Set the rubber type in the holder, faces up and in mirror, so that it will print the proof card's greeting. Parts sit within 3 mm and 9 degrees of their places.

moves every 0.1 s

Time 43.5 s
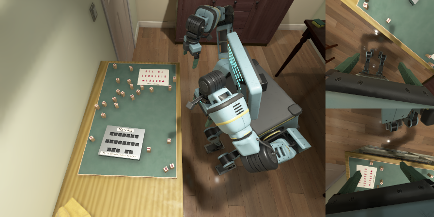C558 R539681447501600500535500406110e588648502 L544677356500600500466500594110e585658301

hold
R500498500e497501502 L500498500
R501494500e491501506 L501494500e501494501
R501488501e488498507 L501488500e502488501
R501483501e489492507 L501482500e503483502
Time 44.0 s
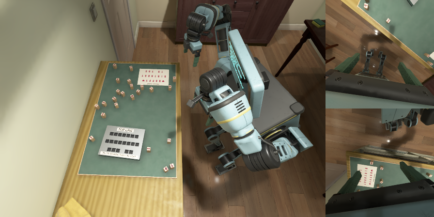C558 R539677447501600500535500406110e585647503 L545672356500600500465500594110e586655301

R501479500e491487505 L501478500e504479503
R500474500500500501500e492484502 L500474501500500501500e505476505
R500474500e494483501 L500474500e505477506
R500479500e496483501 L500479500e504480504
R500481500e497483501 L500482500e503481503
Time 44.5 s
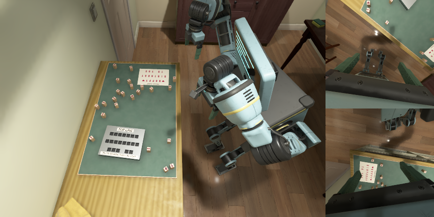C558 R540664447500600500535500406110e582639505 L545659356499600500465500594110e588643304

R499480500e498482500 L500481500e503480503
R500480500e498482500 L500479500e503480504
R500481500e498483500 L500480500e503480503
R500482500e499483501 L500482500e503481502
R500481500e499482500 L500481500e503481503
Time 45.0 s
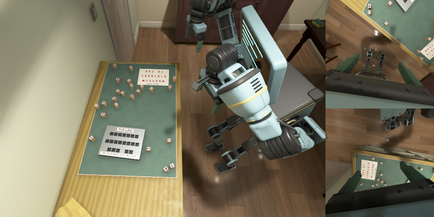C558 R539653447500600500535500406110e581629505 L545648356499600500465500594110e590632305

R500481500e499482500 L500481500e502481503
R500480500e499481500 L500480500e503480503
R500480500e500481500 L500480500e503480503
R500481500e500481500 L500481500e503481503
R500482500e500482501 L500482500e502481502
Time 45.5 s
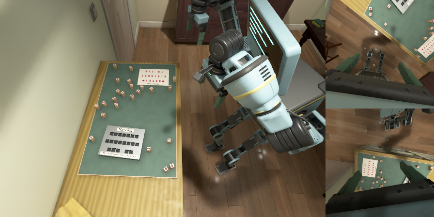C558 R540643447500600500535500406110e581619505 L545638356499600500465500594110e592621307

R500481500e499480501 L500480500e502480503
R500480500e499479501 L499481500e502480502
R499484499e499480502 L499485500e502481500
R498491499500500499500e498485502 L499491499e502486499
Re497493501 L498498499500500499500e500494500
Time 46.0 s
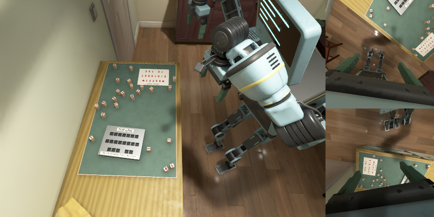C558 R539634447501600500535500406110e580608505 L545630356499600500465500594110e593611307

R499500500
hold
L501498500
hold
hold
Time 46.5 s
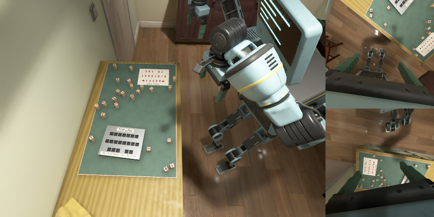C558 R539634447501600500535500406110e579608505 L544630356500600500466500594110e593611307

B502501504
B507503514
B514506528
R498500497 B521509540
B526512551
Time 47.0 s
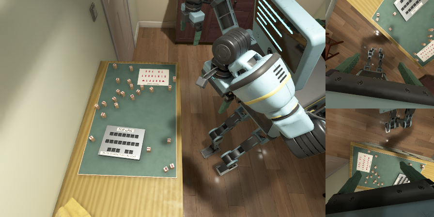C558 R529634431500600500544500410110e567608496 L543630341500600500457500590110e595611299

B530514560
B533516567
B535517572
B537518574
B537518574
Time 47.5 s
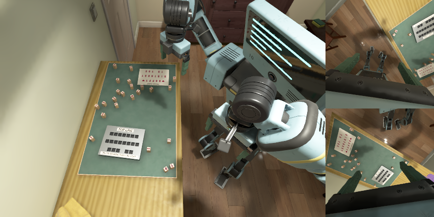C558 R510634383501600500566500425110e531608457 L548630300500600500434500575110e609611274

B536517572
B533516568
B530514561
B526512552
B520510541
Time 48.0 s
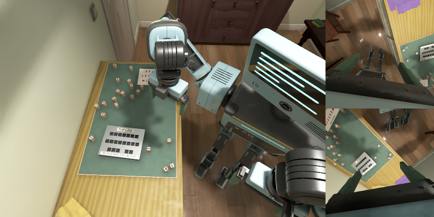C558 R505634337500600501582500443110e507608412 L561630265500600500418500558110e627611254

B514507530
B508503517
hold
hold
hold
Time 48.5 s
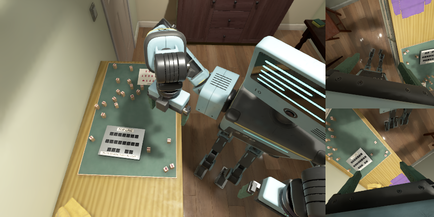C558 R505634330500600500584500446110e503608401 L564630261500600500416500554110e632611250

hold
hold
hold
hold
hold
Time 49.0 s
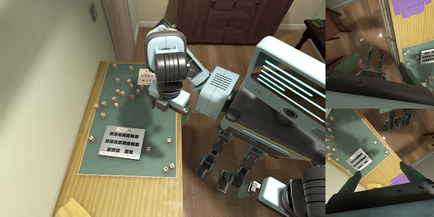C558 R505634330500600500584500446110e503608401 L564630260500600500416500554110e632611250

hold
hold
R497501504500505500460
R493504509500511500460
R487509518499521500460e509502522
R481515527499533500460e516503532
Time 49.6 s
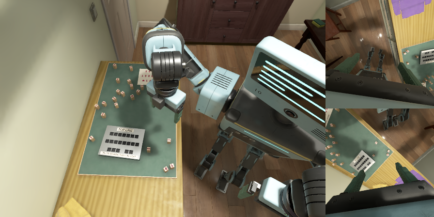C558 R502636334500600500573500432080e504609406 L564630260500600500416500554110e632611250

R477522537500542500460e509516537
R473529541500547500466e501529537
R472532541500548500500e500534535
R474534540500547500500e504533533
R476534538500545500500e511526531
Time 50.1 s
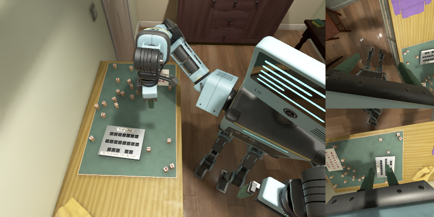C558 R490650353500600499505499400032e507624426 L564630260500600500416500554110e632611250

R477533537500543500500e519516529
R477535538501544500500e527506526
R475540541501548500500e532499523
R474544544500550500500e531500520
R474546545500551500500e525503516
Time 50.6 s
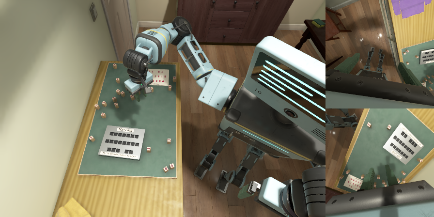C558 R476673377500600499420500440032e521629439 L564630260500600500416500554110e632611250

R475548546500551500500
R475548546500551500500
R475549545500550500500
R476551546501550500500
R477550545501550500500e494504500
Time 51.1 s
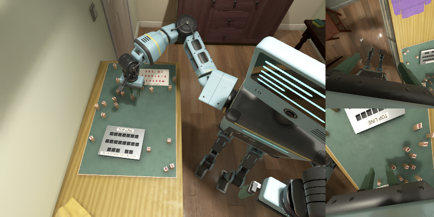C558 R463700402500600499405501531032e527629442 L564630260500600500416500554110e632611250

R478548543500547500500
R481542537500540500500e487503494
R486532528501530500500
R491520517501519501500
R495510508500510501500
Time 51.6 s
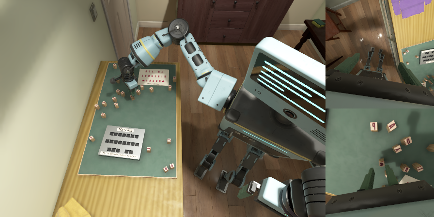C558 R455720419501600500443501582032e521632441 L564630260500600500416500554110e632611250

R498503504
hold
R500500500
hold
hold
R500506499501501500500
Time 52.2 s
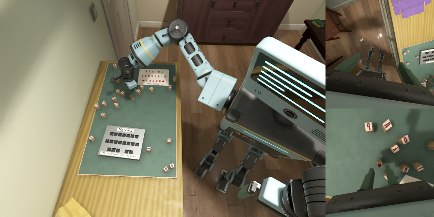C558 R454721421500600500447500585032e521632441 L564630260500600500416500554110e632611250

R499512499
R499516499500501500500
R499517500
R500514500
R500509500
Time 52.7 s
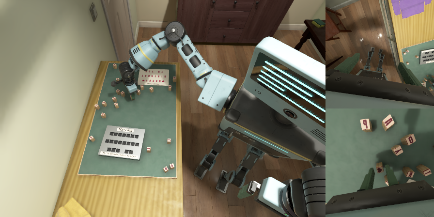C558 R454729421500600500448500586032e518634440 L564630260500600500416500554110e632611250

R500504500
hold
hold
R500500500500500500469
hold
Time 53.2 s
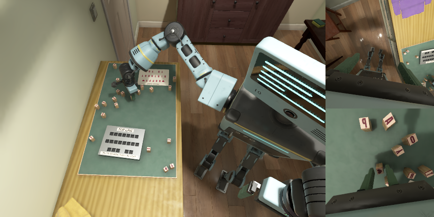C558 R454730421500600500448500586026e517634440 L564630260500600500416500554110e632611250

hold
hold
hold
hold
R500494498500497500500
R501487493500492500500
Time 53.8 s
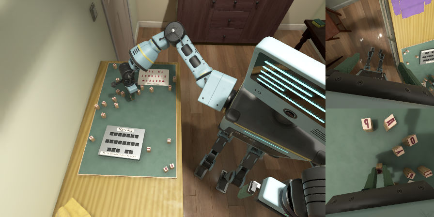C558 R454729420500600500446500584017e518634440 L564630260500600500416500554110e632611250

R504479483500482500500e506496503
R506474473500471500500e506497503
R507473462500460500500e502498500
R509476454500452500500e497501498
R509483451500448500500e491506497
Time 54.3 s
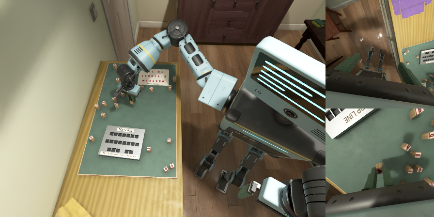C558 R457716403500600500408500538017e519633440 L564630260500600500416500554110e632611250

R509491451500447500500e485510495
R509497450500447500500e480513492
R509499450500447500500e477515489
R509501450500447500500e474517486
R509502451500447501500e473519484
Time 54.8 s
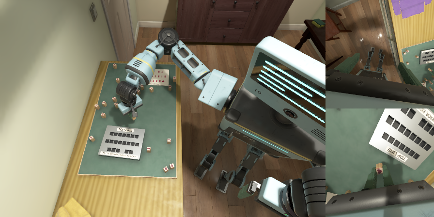C558 R462714373500600500425500433017e508640435 L564630260500600500416500554110e632611250

R509504453500449501500e473521482
R508507457500454500500
R506508466500464500500
R504507477500475500500
R503504488499487500500
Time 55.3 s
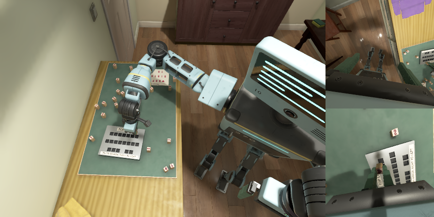C558 R466718354500600500485500401017e495650425 L564630260500600500416500554110e632611250

R501502495499495500500
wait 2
R500500500500500500500
hold
R500501500
R500504500
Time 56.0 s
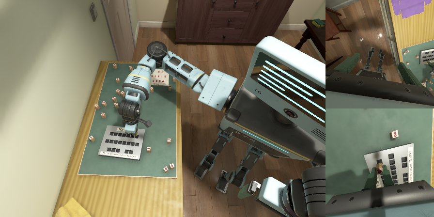C558 R466718354500600499487499401017e495651425 L564630260500600500416500554110e632611250

R501507500501499500500
R501512500
R500516500
R499516500
R500515500
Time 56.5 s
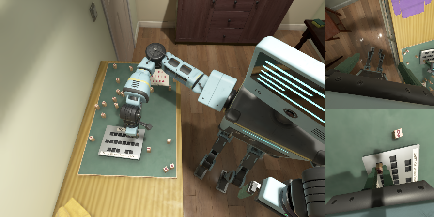C558 R466726354500600500488500401017e493652424 L564630260500600500416500554110e632611250

R500512500
R500509500
R500505500
hold
hold
R500502500500500500514
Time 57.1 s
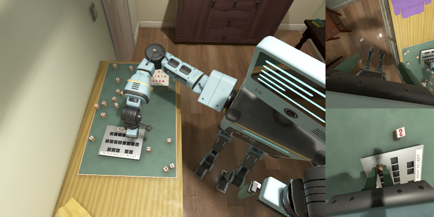C558 R466729354500600500488500401017e493653423 L564630260500600500416500554110e632611250

hold
hold
hold
hold
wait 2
R500495500
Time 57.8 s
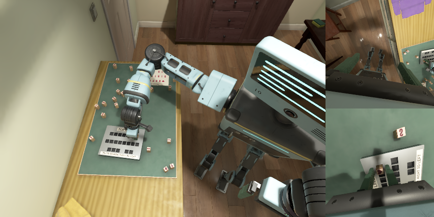C558 R466729354500600500488500401031e493653423 L564630260500600500416500554110e632611250

R500489500
R499484501
R498482505500501500500
R493484516500503500500
R487488528500506500500e515488515
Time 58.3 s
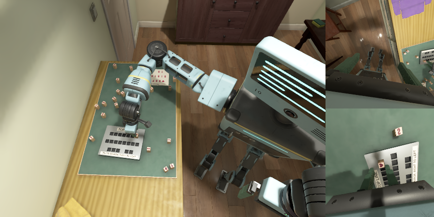C558 R465721357500600500486500401031e496649426 L564630260500600500416500554110e632611250

R480494541500509500500e519486518
R476498551499511500500e522483518
R473500557500512500500e521484516
R472501559500512500500e518489513
R472500559500512500500e514493510
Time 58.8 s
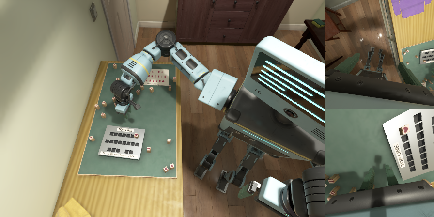C558 R452720385500600500466500406031e507642435 L564630260500600500416500554110e632611250

R472500560500512500500e509497507
R472501559500512500500e505501505
R473503559500512500500e500505502
R474506556501512500500e496508499
R475507551501511500500
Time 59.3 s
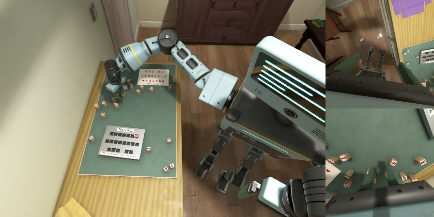C558 R437721418500600500446500416031e508643437 L564630260500600500416500554110e632611250

R481508539500508501500
R487508527500505501500
R493506515501503500500
R497503506
R499501501
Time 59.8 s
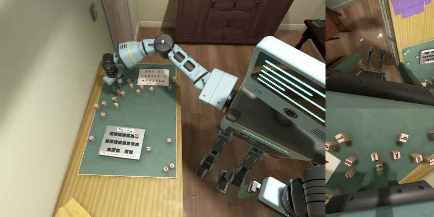C558 R431724431500600500438500421031e505647435 L564630260500600500416500554110e632611250

hold
hold
R500504500
R500509500500499500500
R499512500
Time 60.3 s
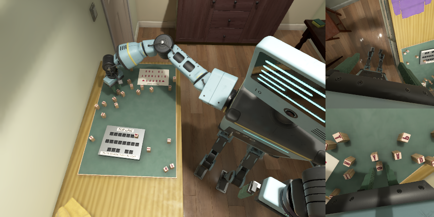C558 R431727431500600500439500421031e504647435 L564630260500600500416500554110e632611250

R499512500
R500510500
R500507500
R500504500
hold
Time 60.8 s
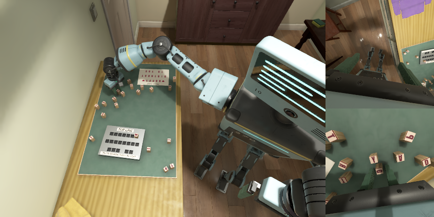C558 R431731431500600500439500421031e503649434 L564630260500600500416500554110e632611250

hold
R500500500500500501469
hold
R500499500500500500500
hold
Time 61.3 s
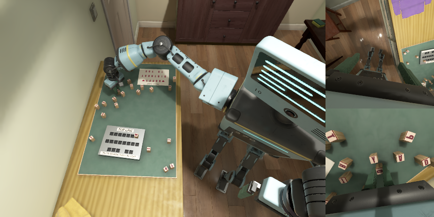C558 R431731431500600500439500421017e503649434 L564630260500600500416500554110e632611250

R500500500
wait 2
R500494500
R500487500
R500480500
R501474499
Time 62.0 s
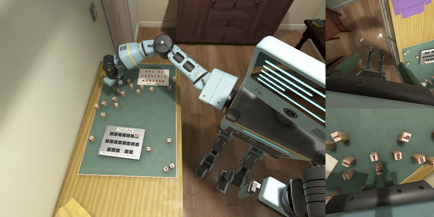C558 R431727431500600500439500421017e505647435 L564630260500600500416500554110e632611250

R503473495500499500500e508493505
R505475487500497500500
R508483472500494500500
R513491458500491500500
R518497445500489499500
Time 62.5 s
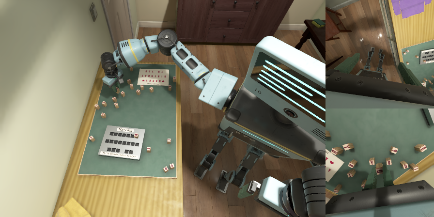C558 R434715419499600500446500416017e508642436 L564630260500600500416500554110e632611250

R520499438500488499500
R521500435500487500500e494502495
R521500435499487500500
R521500435499487500500
R521502436500487500500
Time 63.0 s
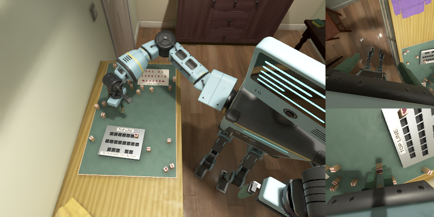C558 R445714384499600500468500405017e504643432 L564630260500600500416500554110e632611250

R520505438500487499500
R518507443500489499500
R514507456499491500500
R510507470499494500500
R506505484500497500500
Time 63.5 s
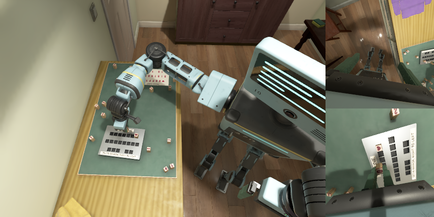C558 R453717358500600500486500401017e493652423 L564630260500600500416500554110e632611250

R502503493500498500500
hold
hold
hold
R500503500
R500507500
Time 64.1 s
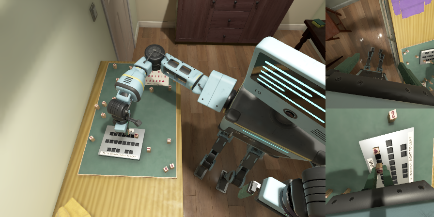C558 R454719355500600500488500401017e492653422 L564630260500600500416500554110e632611250

R500512500
R500516500
R500517500
R500515500
R499511500
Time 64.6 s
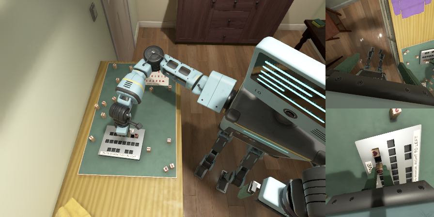C558 R454727355500600500488500401017e491654421 L564630260500600500416500554110e632611250

R500509500
R500505500
hold
hold
R500501500500500500514
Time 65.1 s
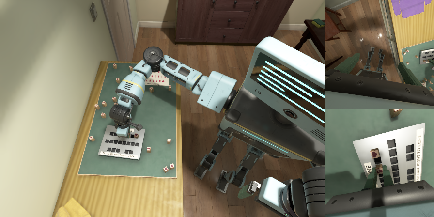C558 R454729355500600500488500401019e491655420 L564630260500600500416500554110e632611250

hold
R500500500
hold
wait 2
R500495500
R500490500
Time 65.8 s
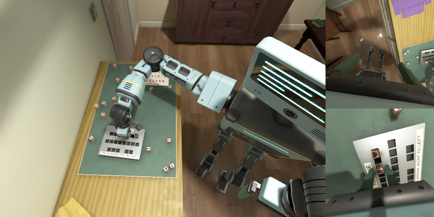C558 R454729355500600500488500401031e491654421 L564630260500600500416500554110e632611250

R500484501
R499482503500502500500
R495484512500507500500e506496508
R489489523500513500500
R482495537500522500500
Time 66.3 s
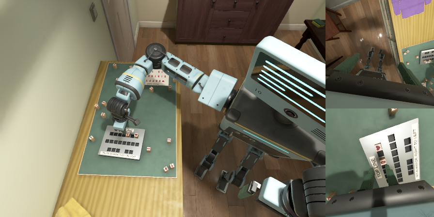C558 R452720360500600500477500403031e494651424 L564630260500600500416500554110e632611250

R477500550500530499500
R473501557500535500500
R471502560500537500500
R472504559500536500500
R474506554500533500500
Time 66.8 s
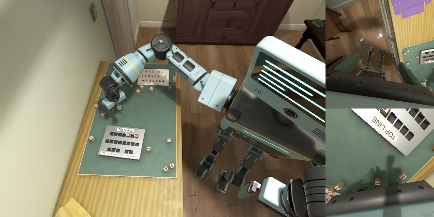C558 R438721391500600500423500436031e501644430 L564630260500600500416500554110e632611250

R480508542500526500500e501504502
R486508530500518500500
R492505516500510500500
R497502506
R500501501
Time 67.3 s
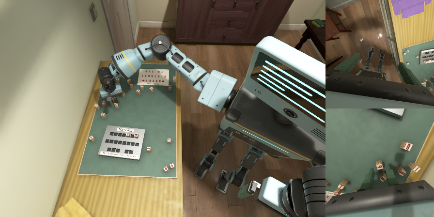C558 R431724405500600500408500462031e501645430 L564630260500600500416500554110e632611250

R500501500
hold
hold
R500504500
R500508499500499500500
R499512499
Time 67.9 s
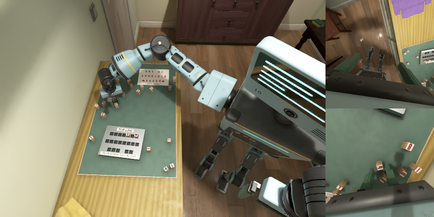C558 R431726406500600500408500461031e500646430 L564630260500600500416500554110e632611250

R499513500500499500500
R500511500
R500507500
hold
hold
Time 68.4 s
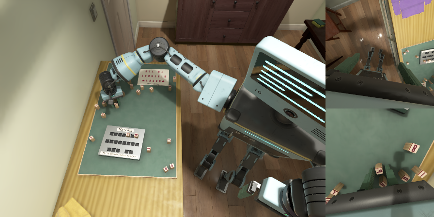C558 R431731406500600500408500460031e499647429 L564630260500600500416500554110e632611250

R500500500500500500469
hold
hold
hold
hold
hold
